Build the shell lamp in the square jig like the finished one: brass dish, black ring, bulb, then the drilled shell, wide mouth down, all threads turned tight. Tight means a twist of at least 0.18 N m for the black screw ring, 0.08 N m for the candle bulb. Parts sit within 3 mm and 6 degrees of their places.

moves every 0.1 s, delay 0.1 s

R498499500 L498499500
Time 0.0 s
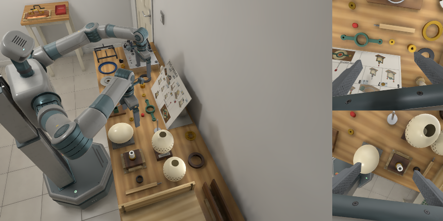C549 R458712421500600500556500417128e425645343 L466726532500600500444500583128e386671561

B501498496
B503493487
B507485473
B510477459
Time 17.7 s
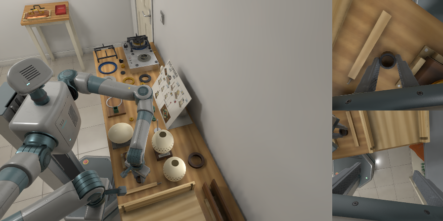C549 R449712305500600500498500400128e376645260 L468787368500600500416500554040e472702452

L499483501500504499493
L499468502500506499500
L498453505500507500500
L496442510500508500500
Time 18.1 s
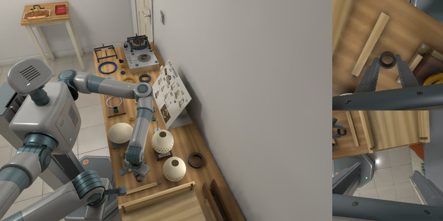C549 R449712305500600500498500400128e376645260 L468779369501600500419501559040e473696452

L493437517500507501500
L487443528501507501500e501464525
L482455541501507501500e501468535
L478473551501508500500e502480544
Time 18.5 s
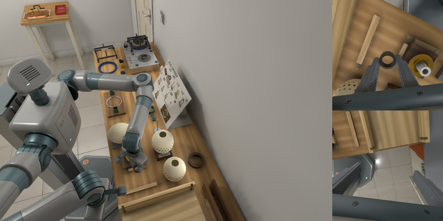C549 R449712305500600500498500400128e376645260 L464758379501600500425501566040e473683461

L476491557500508500500e502493549
L478502553500508501500
L482507543501507501500
L488507528501506501500
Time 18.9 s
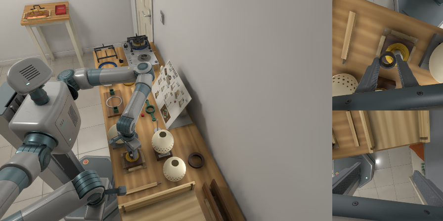C549 R449712305500600500498500400128e376645260 L458757394501600499431501572040e473681477

L493504515
hold
hold
hold
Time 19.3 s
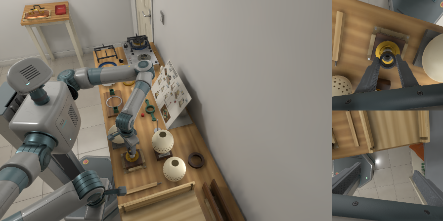C549 R449712305500600500498500400128e376645260 L456759398500600500433500574040e473682480

L499502501
L499505501
L499509501
L499513501
L499517501
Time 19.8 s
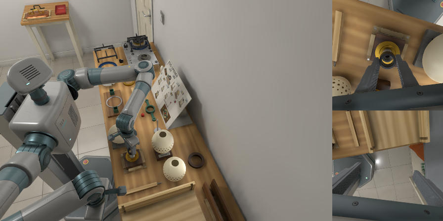C549 R449712305500600500498500400128e376645260 L456761398500600500433500574040e474684480

L499519501
L499518501
L499515501500504500500
L499510501500522500500
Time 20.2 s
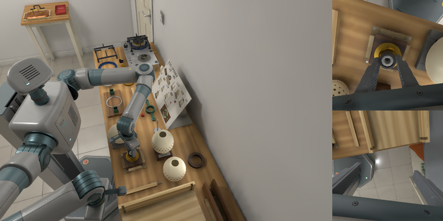C549 R449712305500600500498500400128e376645260 L456767398500600500433500574040e474688480

L499505501500543500500
L499501501500558499500e500500499
L499501501500564500500
L499501501500566500500
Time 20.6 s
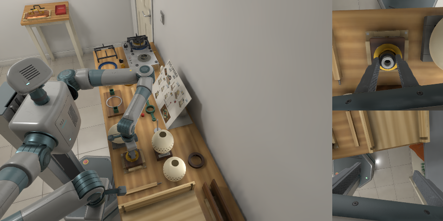C549 R449712305500600500498500400128e376645260 L456769398500600500476500597040e474689479

L499501501500567500500
L499501501500567500500
L499501502500567500500e500501500
L499501502500566500500
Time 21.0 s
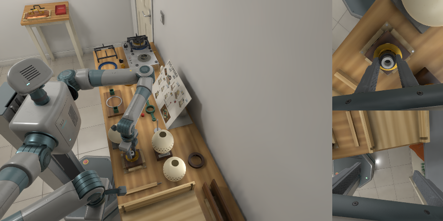C549 R449712305500600500498500400128e376645260 L456769397500600500551500586040e474690480

L499501502500566500500
L499501502500566500500
L499501502500567500500
L499501502500567500500
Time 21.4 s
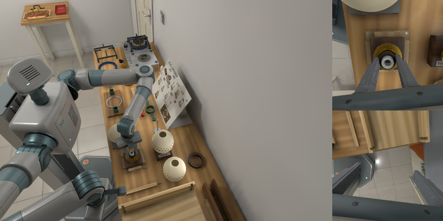C549 R449712305500600500498500400128e376645260 L456769397500600500597500525040e474690480

L499501502500567500500e500501499
L499501502500566500500
L499501502500566500500
L499501502500566500500
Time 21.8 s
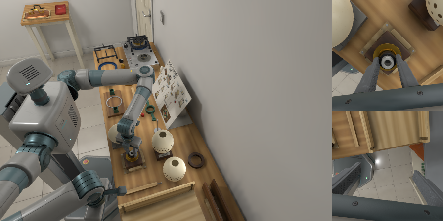C549 R449712305500600500498500400128e376645260 L456769397500600500586500449040e474690480

L499500502500567500500
L499500502500567500500
L499500502500567500500e500501499
L500500502500566500500
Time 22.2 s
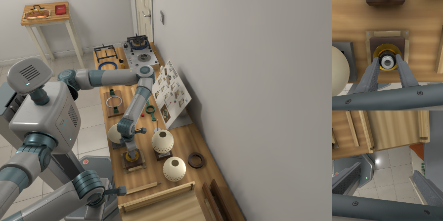C549 R449712305500600500498500400128e376645260 L456769397500600500524500403040e474691480

L500500502500566500500
L500500502500566500500
L500500501500567500500e500500498
L500500501500567499500
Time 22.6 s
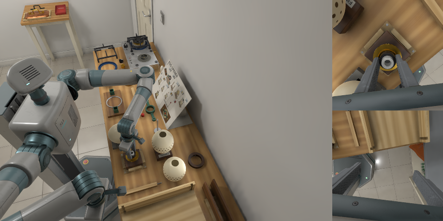C549 R449712305500600500498500400128e376645260 L456769398500600500449500414040e474692480

L500500501500567499500
L500500501500566499500
L500500501500563500500
L499500501500545500500
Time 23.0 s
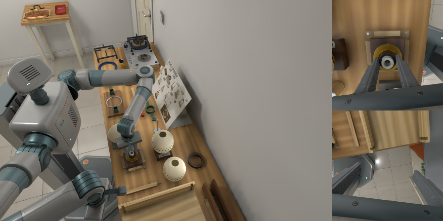C549 R449712305500600500498500400128e376645260 L456769398500600500403500476040e474692480

hold
hold
hold
hold
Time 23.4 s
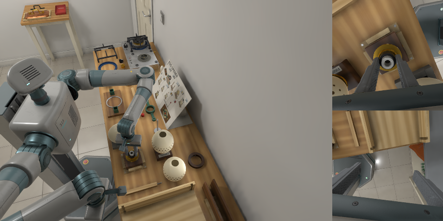C549 R449712305500600500498500400128e376645260 L456769398500600500400500505040e474692480

L499500501500492500510
L499500501500481500509
L499500501500462500500e500497499
L499499501500446499500
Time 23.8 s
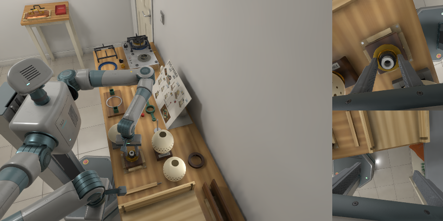C549 R449712305500600500498500400128e376645260 L456769398500600500401500486049e474692480

L499498501500435499500
L499499501500431500500
L499499501500430500500
L500499501500430500500e500499500
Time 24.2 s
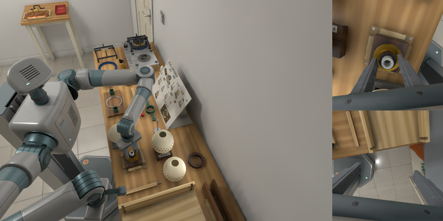C549 R449712305500600500498500400128e376645260 L456769398500600500440500420049e474692480

L499499501500431500500
L499499501500431500500
L499499501500430500500
L499499501500430500500
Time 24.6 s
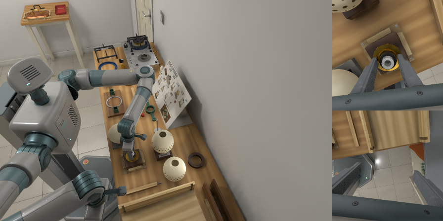C549 R449712305500600500498500400128e376645260 L456769398499600500519500402049e474691480

L499499501500430499500e500498499
L499499501500430500500
L499499501500430500500
L499499501500430500500e500497500
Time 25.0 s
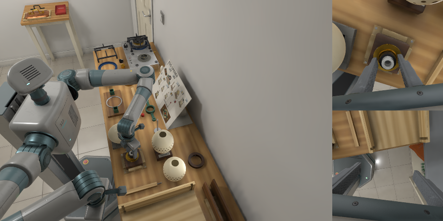C549 R449712305500600500498500400128e376645260 L456769398500600500585500448049e474691480

L499499501500431500500
L499499501500431500500
L499500501500430500500
L499500501500430500500
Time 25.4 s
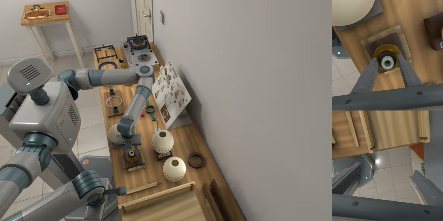C549 R449712305500600500498500400128e376645260 L456769398500600500596500527049e474690480

L499499501500430500500e500498499
L499499501500430500500
L499499501500430500500
L499499501500430500500
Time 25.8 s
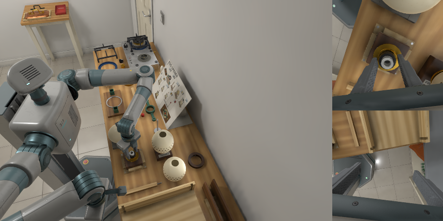C549 R449712305500600500498500400128e376645260 L456769398500600500544500590049e474690480

L499499501500431500500
L499499501500431500500e500498499
L499499501500430500500
L499499501500434500500
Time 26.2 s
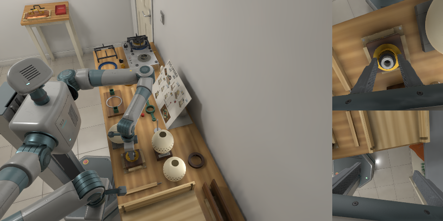C549 R449712305500600500498500400128e376645260 L456769398500600500454500589049e474689479

L499499501500453500500
hold
L499499501499492500500
hold
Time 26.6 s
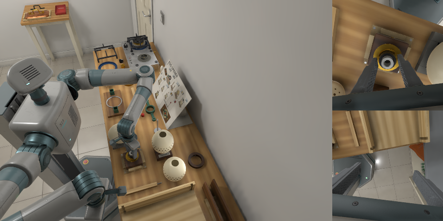C549 R449712305500600500498500400128e376645260 L456769398500600500429500571049e474689480

hold
hold
L499499501500509499485
L499499501500520499500
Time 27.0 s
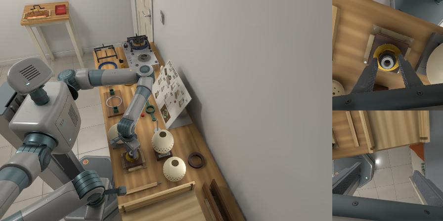C549 R449712305500600500498500400128e376645260 L456769398500600500430500572048e474689480

L499499501500538500500
L499500501500554500500e500499500
L499500501500565500500
L499500501500569500493
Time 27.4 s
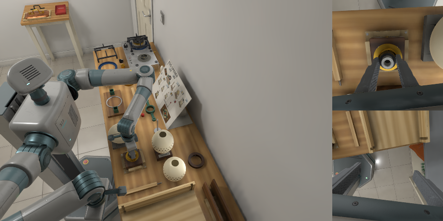C549 R449712305500600500498500400128e376645260 L456769398500600500478500598040e474689480

L499500501500570500504
L499500501500570500500
L499500501500570500500
L499500501500569500500e500500498
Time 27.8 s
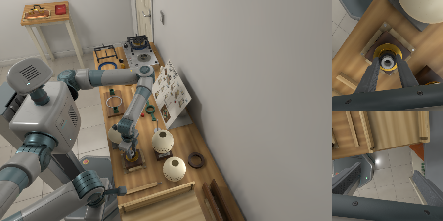C549 R449712305500600500498500400128e376645260 L456769397500600500558500582040e474690480

L499500501500569500500
L499500502500570500500
L499500502500570500500
L499500502500570500500
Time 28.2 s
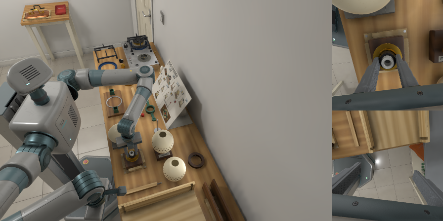C549 R449712305500600500498500400128e376645260 L456769397500600500600500503040e474690480

L499500502500570500500e500501499
L499500502500570500500
L500500502500570500500
L500500501500570500500
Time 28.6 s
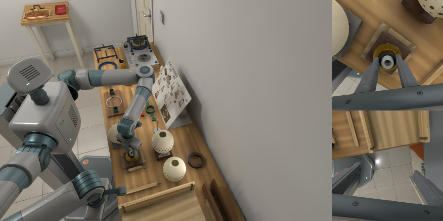C549 R449712305500600500498500400128e376645260 L456769398500600500576500435040e474691480

L500500501500570500500
L500500501500570500500e500499498
L500500501500570500500
L500500501500569500500
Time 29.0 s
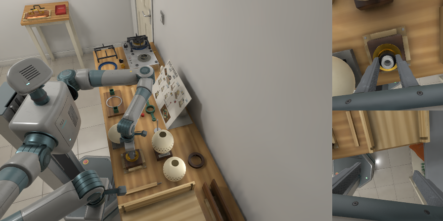C549 R449712305500600500498500400128e377645260 L456769398500600500503500400040e474691480

L500500501500569500500
L500500501500570500500
L500500501500570500500
L500500501500570500500e500500499
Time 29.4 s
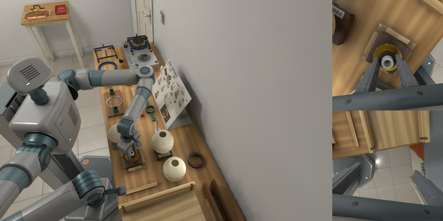C549 R449712305500600500498500400128e376645260 L456769398500600501429500430040e474692480

L500500501500570500500
L500500501499566500500
L500499500499547500500
hold
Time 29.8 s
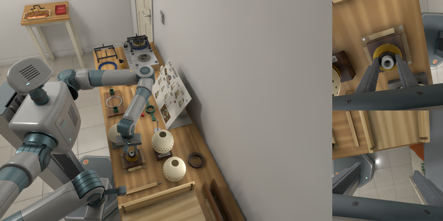C549 R449712305500600500498500400128e376645260 L456769398500600500400500499040e474692480

hold
L499499500500501500500
hold
L499499500500498500510
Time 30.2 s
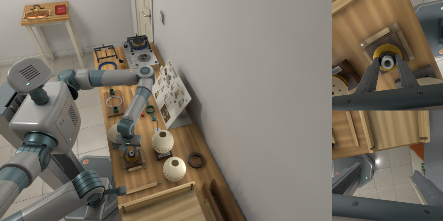C549 R449712305500600500498500400128e376645260 L456769398500600500400500505040e474692480

L499499500500491500500
L499499501500481500500
L499499501500463500500
L499499502499447500500e500500502
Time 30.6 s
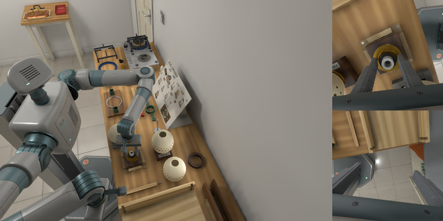C549 R449712305500600500498500400128e376645260 L456769398500600501401500486050e474692479

L499499501500435500500
L499500501500431500500
L499500501500430500500e500500500
L499500501500430499500
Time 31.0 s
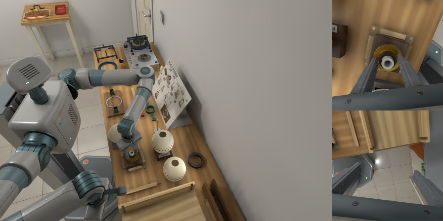C549 R449712305500600500498500400128e377645260 L456770398499600500440500420050e474692480

L499499501500431499500
L499499501500431500500e500499500
L499499501500430500500
L499499501500430500500
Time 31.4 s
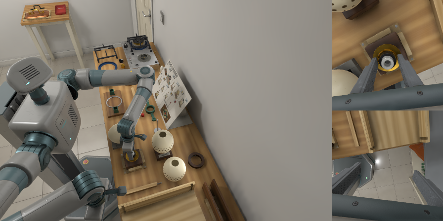C549 R449712305500600500498500400128e376645260 L456769398500600500529500404050e474691480

L499499501500430500500
L499499500500430500500e500499500
L499499501500430500500
L499499501500430500500
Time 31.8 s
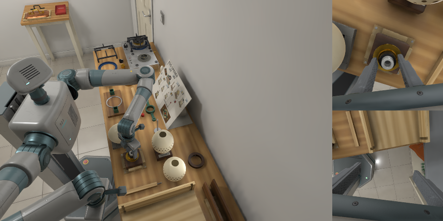C549 R449712305500600500498500400128e376645260 L456770398500600500585500448050e474691480

L499499501500431500500
L499499501500430500500e500498500
L499499501500430500500
L499499501500430500500
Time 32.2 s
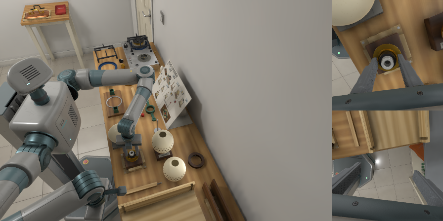C549 R449712305500600500498500400128e376645260 L456769398500600500593500538050e474690480

L499500501500431500500
L499500501500431500500
L499499501500430500500e500498499
L499499501500430500500
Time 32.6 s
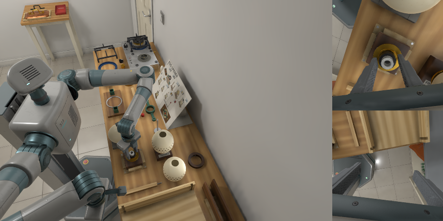C549 R449712305500600500498500400128e376645260 L456770398500600500545500590050e474691480

L499499501500430500500
L499499501500430500500
L499499501500430500500
L499499501500434500500e500498499
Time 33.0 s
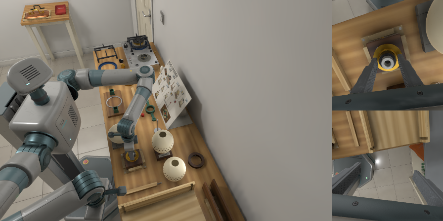C549 R449712305500600500498500400128e376645260 L456769398500600500464500593050e474690480

L499500501500454500500
L499499501500476500500
hold
hold
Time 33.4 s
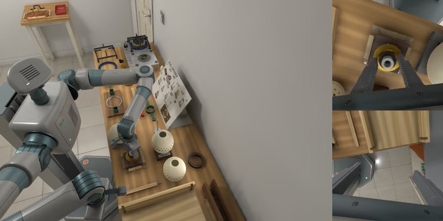C549 R449712305500600500498500400128e376645260 L456769398500600500429500571050e474689479

hold
L499499501499508499484
L499499501499519500500
L499500501500538500500
L499500501500554500500
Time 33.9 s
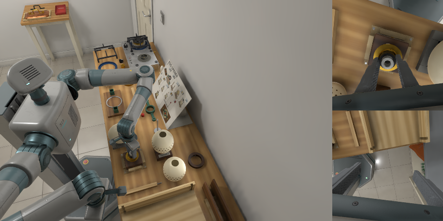C549 R449712305500600500498500400128e376645260 L456769398500600500439500579040e474690480

L499500501500565500500
L499500501500569500493e500501499
L499500501500570500504
L499500501500570500500
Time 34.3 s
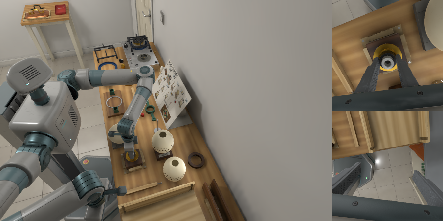C549 R449712305500600500498500400128e376645260 L456769398500600500520500598040e474690480

L499500501500570500500
L499500501500570500500
L499500501500570500500e500501499
L499500501500569500500
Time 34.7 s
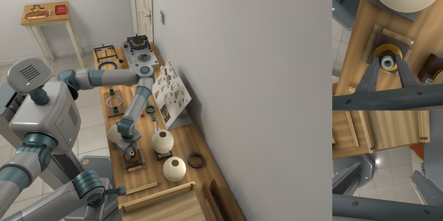C549 R449712305500600500498500400128e376645260 L456769398500600500580500560040e474691480

L499500501500569500500
L499500501500570500500
L499500501500570500500e500501499
L499500501500570500500
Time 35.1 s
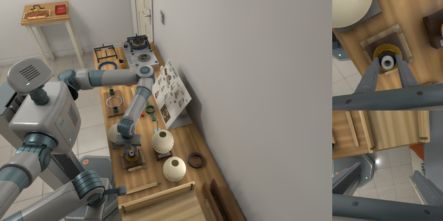C549 R449712305500600500498500400128e376645260 L456770398500600500598500482040e474691480

L499500501500570500500
L499500501500570500500
L499500501500570500500e500500499
L499500501500570500500
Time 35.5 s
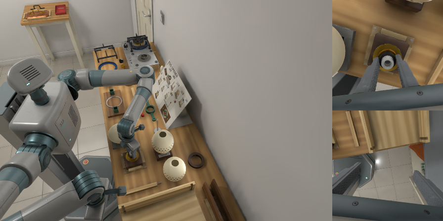C549 R449712305500600500498500400128e376645260 L456770398500600500553500415040e474692480

L499500501500570500500
L500500501500570500500
L500500501500570500500
L500500501500570500500e500500499
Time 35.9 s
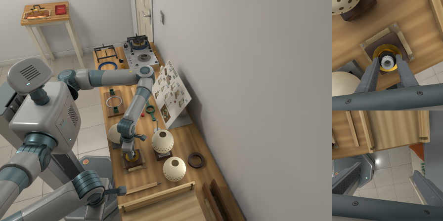C549 R449712305500600500498500400128e376645260 L456770398500600500463500407040e474692480

L500500501500569500500
L500500501500569500500
L500500501500570500500
L499500501500566500500
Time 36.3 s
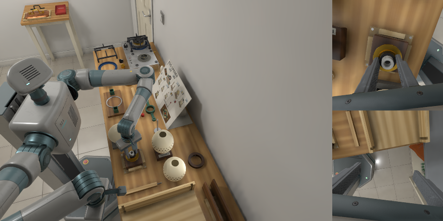C549 R449712305500600500498500400128e376645260 L456770398500600500411500455040e474692480

L499500501500547500500
L499500501500525500500
hold
hold
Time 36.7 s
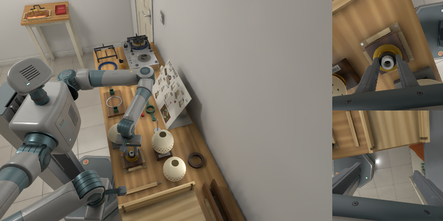C549 R449712305500600500498500400128e376645260 L456770398500600500400500506040e474692480

hold
L499500501500494500510
L499500501500487500509e500498499
L499499501500468500500
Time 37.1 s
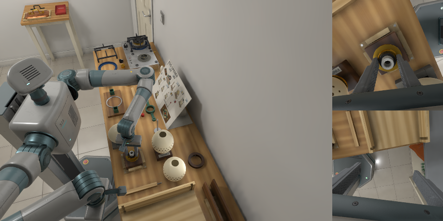C549 R449712305500600500498500400128e376645260 L456770398500600500400500503050e474692480

L499498501500450500500
L499499501500436500500
L499499501500431499500
L499499501500430499500e500498499
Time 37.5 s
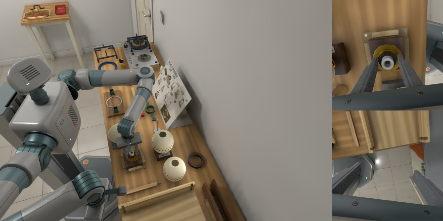C549 R449712305500600500498500400128e376645260 L456770398499600500415500448049e474692480

L499499501500431499500
L499499501500431500500
L499499501500431500500
L499499501500430500500e500499500
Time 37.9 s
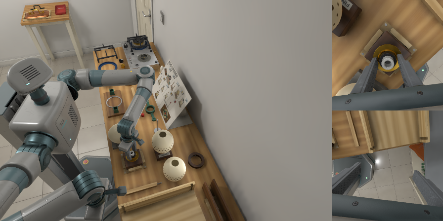C549 R449712305500600500498500400128e376645260 L456770398500600500481500402049e474692480

L499499501500430500500
L499499500500430500500
L499499500500431500500
L499500501500431500500
